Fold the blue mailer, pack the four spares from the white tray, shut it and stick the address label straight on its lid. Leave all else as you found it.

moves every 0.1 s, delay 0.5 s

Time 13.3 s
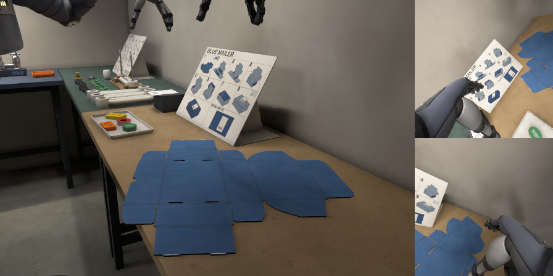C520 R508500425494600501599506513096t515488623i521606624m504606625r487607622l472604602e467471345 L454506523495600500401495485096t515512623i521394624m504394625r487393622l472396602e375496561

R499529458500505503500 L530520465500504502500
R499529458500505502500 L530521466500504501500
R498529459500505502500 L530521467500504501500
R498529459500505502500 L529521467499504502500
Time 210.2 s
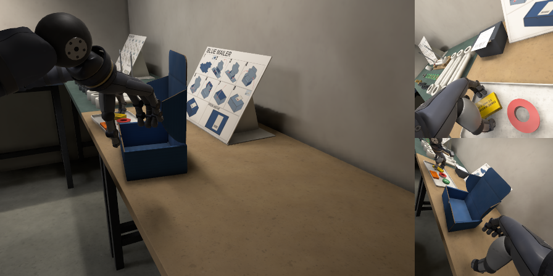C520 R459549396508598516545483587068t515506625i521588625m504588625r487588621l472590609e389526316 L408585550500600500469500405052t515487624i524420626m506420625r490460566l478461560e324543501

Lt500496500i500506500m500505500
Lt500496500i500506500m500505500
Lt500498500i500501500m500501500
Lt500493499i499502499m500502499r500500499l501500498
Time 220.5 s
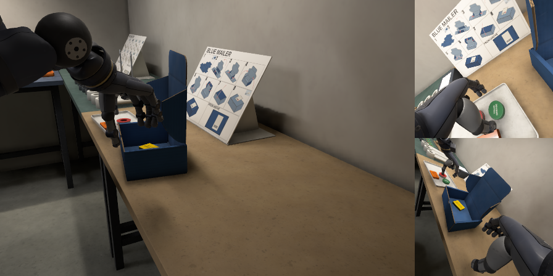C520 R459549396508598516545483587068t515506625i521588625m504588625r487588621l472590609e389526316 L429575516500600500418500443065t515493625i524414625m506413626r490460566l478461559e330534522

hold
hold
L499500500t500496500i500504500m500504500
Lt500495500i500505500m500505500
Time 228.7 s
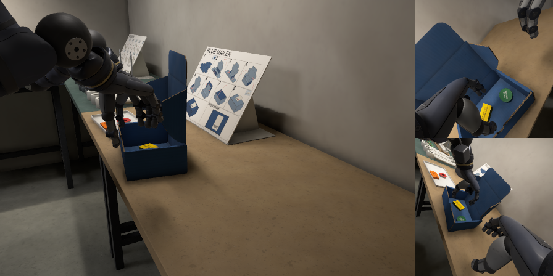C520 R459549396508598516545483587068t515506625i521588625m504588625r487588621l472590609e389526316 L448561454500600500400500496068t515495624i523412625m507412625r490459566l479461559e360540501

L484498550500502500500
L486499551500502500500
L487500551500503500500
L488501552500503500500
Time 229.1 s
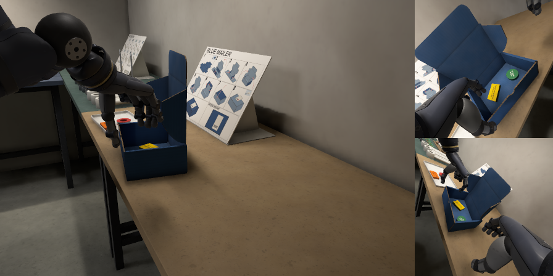C520 R459549396508598516545483587068t515506625i521588625m504588625r487588621l472590609e389526316 L434561472500600500400500498068t515495624i523412625m507412625r490459566l479461559e345536518

L490503552500503500500
L491504552500503500500
L492504552500503500500
L492506551500503500500
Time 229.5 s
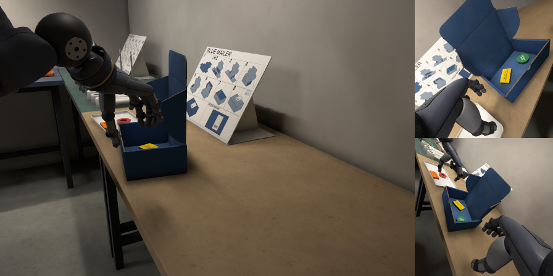C520 R459549396508598516545483587068t515506625i521588625m504588625r487588621l472590609e389526316 L427560493500600500400500502068t515495624i523412625m507412625r490459566l479461559e331526533

L493515544501503500500
L494524535
L496518519
L498506507500500500500
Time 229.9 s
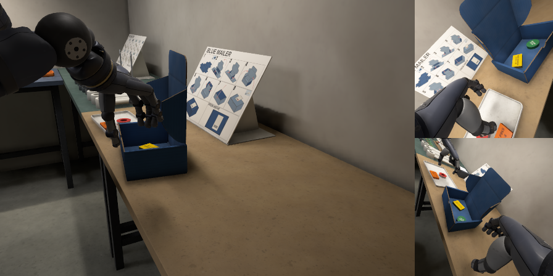C520 R459549396508598516545483587068t515506625i521588625m504588625r487588621l472590609e389526316 L423561516500600500400500506068t515495624i523412625m507412625r490459566l479461559e321511543

L500500500
L500500499
hold
hold
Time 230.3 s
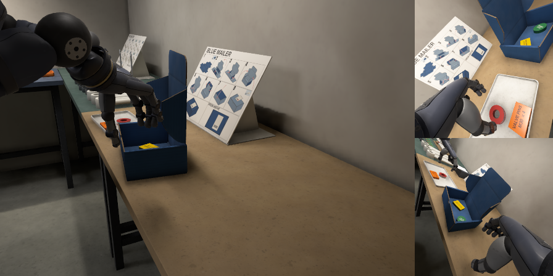C520 R459549396508598516545483587068t515506625i521588625m504588625r487588621l472590609e389526316 L420569533500600500400500510068t515495624i523412625m507412625r490459566l479461559e318505546

L500515500500505500500
L500528500500509500500
L500532500500507500500
L500528500
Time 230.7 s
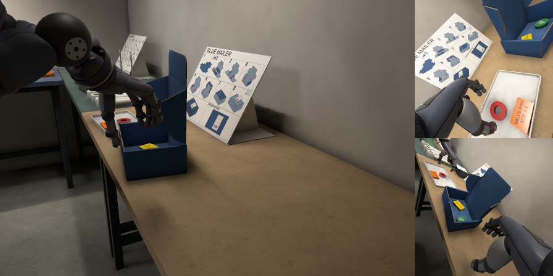C520 R459549396508598516545483587068t515506625i521588625m504588625r487588621l472590609e389526316 L420569533500600500400500510068t515495624i523412625m507412625r490459566l479461559e318505546

L500522500
L499515500
L500507500500500500500
L500503500
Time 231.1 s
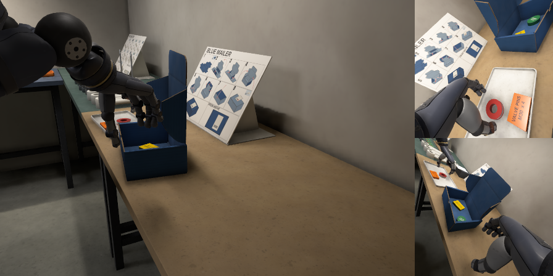C520 R459549396508598516545483587068t515506625i521588625m504588625r487588621l472590609e389526316 L420578534500600500402500518068t515495624i523412625m507412625r490459566l479461559e320509545

hold
hold
Lt500495500i500505500m500504500
Lt500494500i500506500m500505500
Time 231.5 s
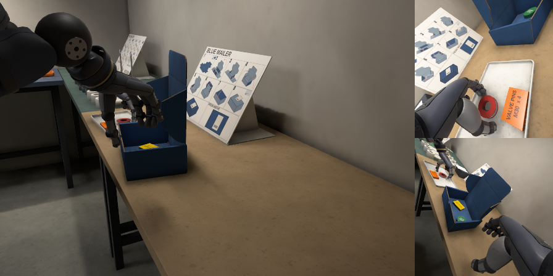C520 R459549396508598516545483587068t515506625i521588625m504588625r487588621l472590609e389526316 L419585534500600500402500519068t515495624i523412625m507412625r490459566l479461559e321512543

Lt500494500i500506500m500505500
Lt500495500i500505500m500505500
Lt500496500i500505500m500505500
Lt500496500i500505500m500505500
Lt500496500i500505500m500505500
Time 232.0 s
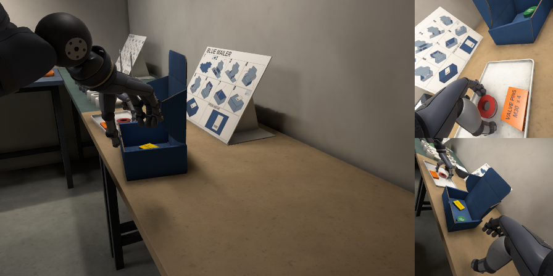C520 R459549396508598516545483587068t515506625i521588625m504588625r487588621l472590609e389526316 L420585534500600500402500519064t515493624i523414625m507414625r490459566l479461559e321512543

Lt500496500i500505500m500505500
Lt500501500i500499500m500505500
Lt500498500i500500501m500501499
Lt500492499i500502500m500502499r500500499l500500499
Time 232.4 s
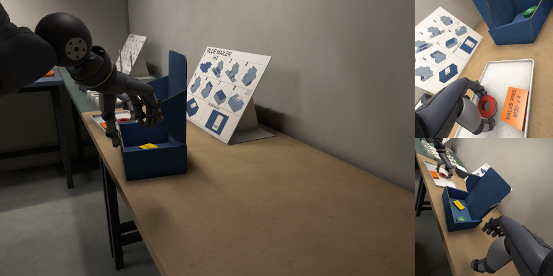C520 R459549396508598516545483587068t515506625i521588625m504588625r487588621l472590609e389526316 L420585534500600500402500519052t515487624i523421625m507420625r490459566l479461559e321512543

Lt501487499i500505500m500503499r500500497l500500497
Li500505499m500505499
Lt501488499i499507499m500507499r500500497
Lr500500497l501499498
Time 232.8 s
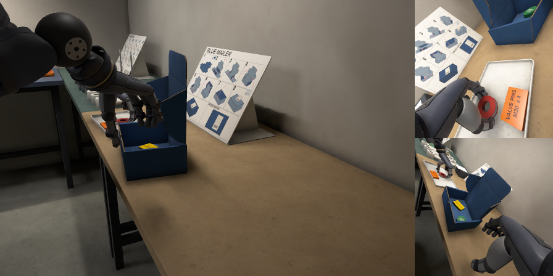C520 R459549396508598516545483587068t515506625i521588625m504588625r487588621l472590609e389526316 L420585534500600500402500519048t515487624i524423625m507424626r490459566l479461559e321512543

Ll501499498
Lr500500497l501499498
L500497500l500500498
L500484500t500487498r500499497l500500498
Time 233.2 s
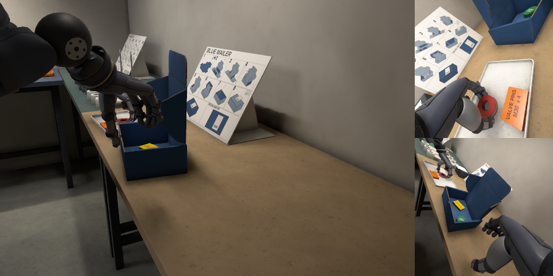C520 R459549396508598516545483587068t515506625i521588625m504588625r487588621l472590609e389526316 L420585534500600500402500519045t515484624i524424626m507424625r490459563l479461556e321512543

L500468499
L501456496500501500500i500506499r500499498l500499498
L502452490500504500500
L506461474500509500500
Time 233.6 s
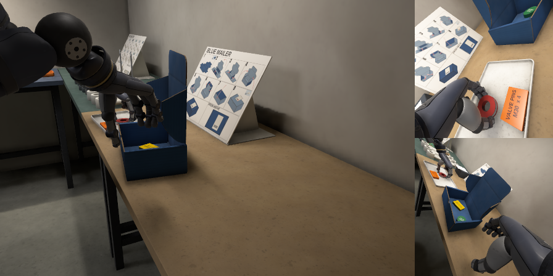C520 R459549396508598516545483587068t515506625i521588625m504588625r487588621l472590609e389526316 L420585534500600500402500519045t515484625i523424625m507424626r490459560l479460554e321512543

L510475458500515500500t501488498r500499499l500499499
L512488448499518501500
L513493447500519501500
L513496446500519500500
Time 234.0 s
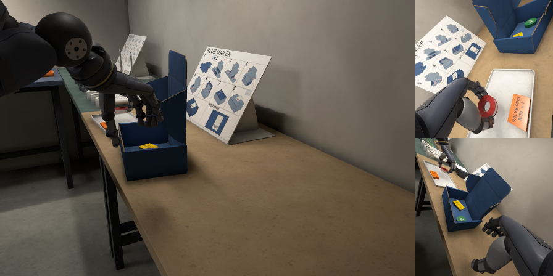C520 R459549396508598516545483587068t515506625i521588625m504588625r487588621l472590609e389526316 L420568532500600500402500521045t515484624i524424625m507424626r490459557l478459551e319504547

L514497446499518500500
L514499446499516500500
L515500447500514500500
L516501447500513500500
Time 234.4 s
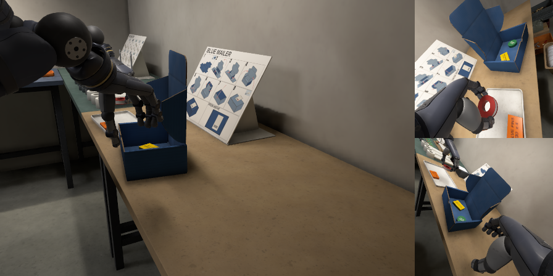C520 R459549396508598515545483587068t515506625i521588625m504588625r487588621l472590609e389526316 L425561512499600500410499544045t515484624i524424625m507424626r490458556l478458551e328509546

L517502447500512500500
L519502449500512500500
L523503451499512500500
L529503453499513499500
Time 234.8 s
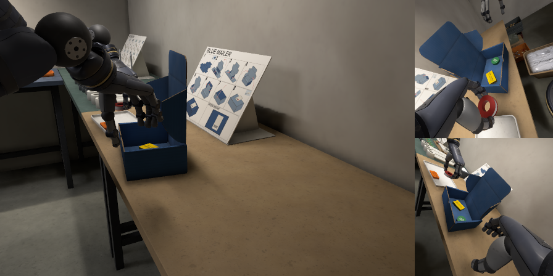C520 R459549396508598515545483587068t515506625i521588625m504588625r487588621l472590609e389526316 L431560488499600500424499564045t515484624i524424625m507424626r490458556l478458551e343519539

L531504459500512499500
L520502475500507500500
L507500492
hold
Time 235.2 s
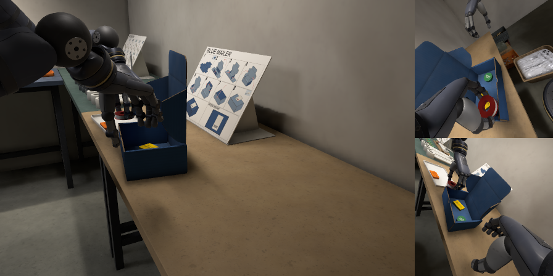C520 R459549396508598515545483587068t515506625i521588625m504588625r487588621l472590609e389526316 L440561467499600500437499577045t515484624i524424625m507424626r490458556l478458551e360525528

L499499502499500499500
hold
hold
L500521500t502487498i499506499r500499499
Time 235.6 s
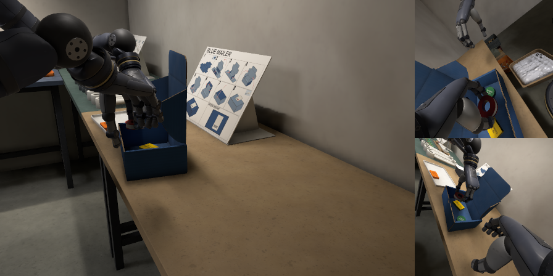C520 R460549396508598516545483587068t515506625i521588625m504588625r487588621l472590609e389526316 L449562455499600501446499584045t515484624i524424625m507424626r490458556l478458551e373526519

L499542502
L498549502
L500543501
L500531500
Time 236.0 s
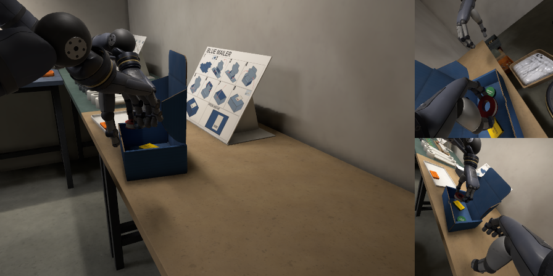C520 R459549396508598516545483587068t515506625i521588625m504588625r487588621l472590609e389526316 L449562455500600500446500584045t515484624i524424625m507424626r490458556l478458551e372526520

L499519500
L500508500
hold
hold
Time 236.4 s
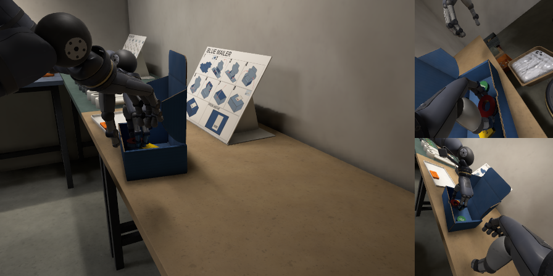C520 R459549396508598515545483587068t515506625i521588625m504588625r487588621l472590609e389526316 L448580456500600500446500584045t516484624i524424625m507424626r490457556l478458550e369530516

hold
Lt500491499i499505499m500505498
Lt500497500i500502500m500502500
Lt500501500i500499500m500499500
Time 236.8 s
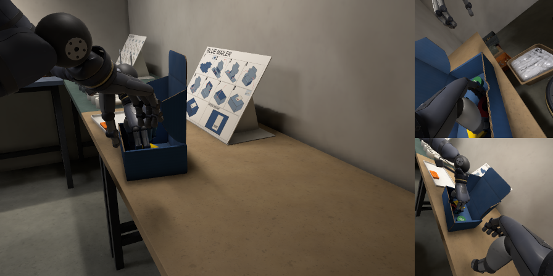C520 R459549396508598516545483587068t515506625i521588625m504588625r487588621l472590609e389526316 L448586456500600500446500584045t516484624i524424625m507424626r490457556l478458550e368531515

Lt500502500i500498500m500498500
Lt500503500i500496500m500496500
Lt500504500i500496500m500495500
Lt500505500i500494500m500493500r500502504l500502504
Lt499503500l500501503
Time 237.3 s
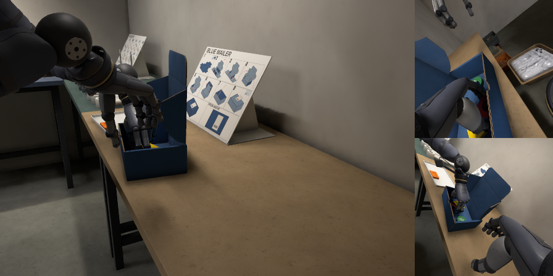C520 R459549396508598516545483587068t515506625i521588625m504588625r487588621l472590609e389526316 L448585456500600500446500584048t516486624i524423625m507423626r490457556l478458550e368531515

Lr500502507l501502506
Lr500500504l501501503
Lr500500503l500500502
Lr500500502l500500502
hold
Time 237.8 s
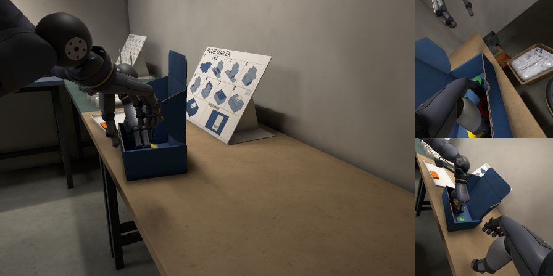C520 R459549396508598516545483587068t515506625i521588625m504588625r487588621l472590609e389526316 L448586456500600500446500584058t516490624i524417625m507417626r490458558l478459552e368531515

Lr500500502
Lr500500502l500500502
L500498500t500504500i500496500m499496500
L500485500t500512500i500487500m499488500r500501501l501500501
